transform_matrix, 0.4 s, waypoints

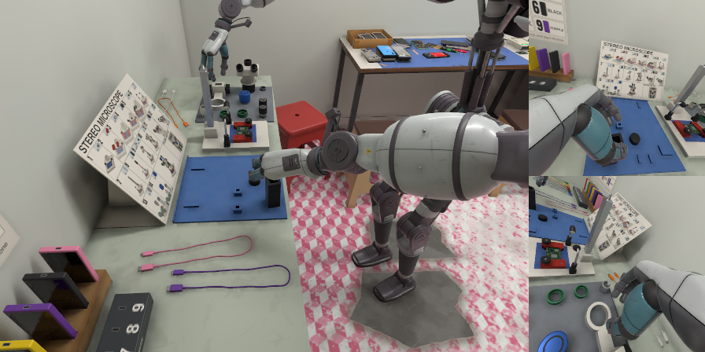R 661 -567 946, 0 0 -100, 86 50 0, 43, tips 21 26 153, 34 90 155, 9 89 155. L 649 77 938, -7 -67 -74, -99 11 0, 46, tips 21 -25 153, 34 -91 155, 9 -92 155. Base. Camera 881 694 1478, -24 -72 -65, -95 32 -1
right matrix: -0.504 0.864 0.001 0.661 0.864 0.504 -0.003 -0.567 -0.003 -0.001 -1.000 0.946; gripper: 0.043; thumb: 0.021 0.026 0.153; index: 0.034 0.090 0.155; middle: 0.009 0.089 0.155
left matrix: -0.077 -0.994 -0.072 0.649 -0.739 0.105 -0.666 0.077 0.670 0.002 -0.742 0.938; gripper: 0.046; thumb: 0.021 -0.025 0.153; index: 0.034 -0.091 0.155; middle: 0.009 -0.092 0.155
base: 0.000 0.000 0.000

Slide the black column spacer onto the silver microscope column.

right matrix: -0.505 0.863 -0.001 0.661 0.863 0.505 -0.003 -0.567 -0.002 -0.002 -1.000 0.947; index: 0.034 0.089 0.154; middle: 0.009 0.090 0.154
left matrix: -0.076 -0.994 -0.072 0.649 -0.738 0.105 -0.666 0.078 0.670 0.002 -0.742 0.879; gripper: 0.047
